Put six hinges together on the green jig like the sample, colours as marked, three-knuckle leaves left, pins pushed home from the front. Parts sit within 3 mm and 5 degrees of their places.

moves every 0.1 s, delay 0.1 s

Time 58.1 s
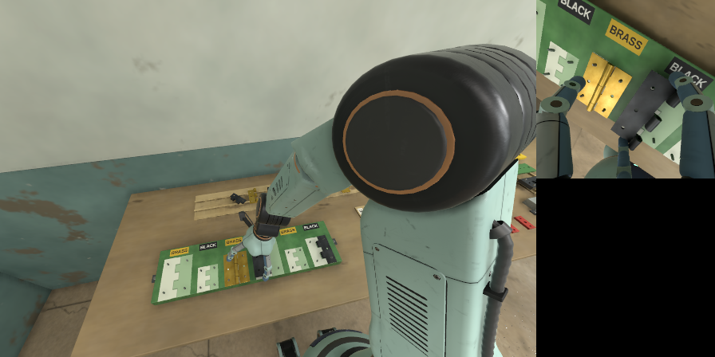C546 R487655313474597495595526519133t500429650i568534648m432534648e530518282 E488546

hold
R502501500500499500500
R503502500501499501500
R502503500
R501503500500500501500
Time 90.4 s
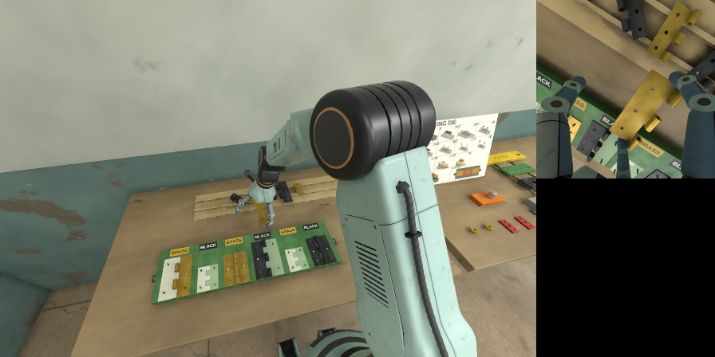C546 R484651351479598497596522520131t500429650i568533646m433532646e525529297 E488546

R447499459
R447499459500500500500
R447499459
R447499459500499500500
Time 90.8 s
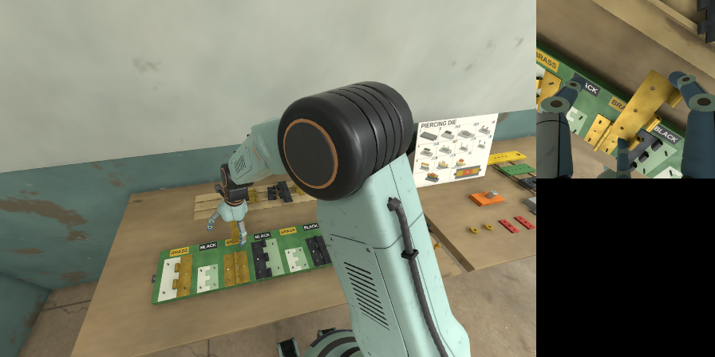C546 R461650333480598497596520520131t500429650i568533646m433532646e515528289 E488546

R449499460
R448499460500500500500
R449498461
R450500461500500500500
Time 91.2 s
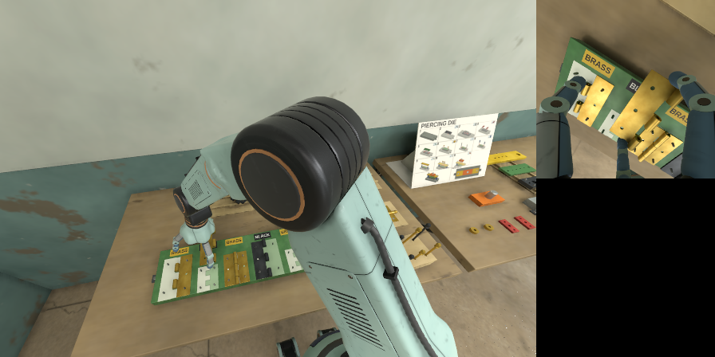C546 R438650316480598497596520521131t500429650i568533646m433532646e503530283 E488546

R453501463
R461505469
R470509477
R482511486
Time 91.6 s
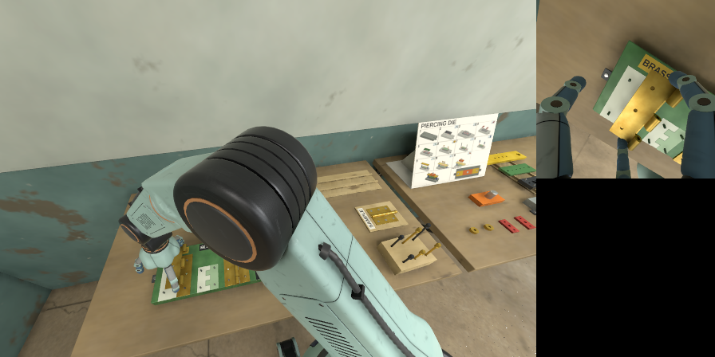C546 R420652301481598497596519521131t500429650i568533646m433532646e493536277 E488546

R492510494
R498506498500500500500
hold
R500499500
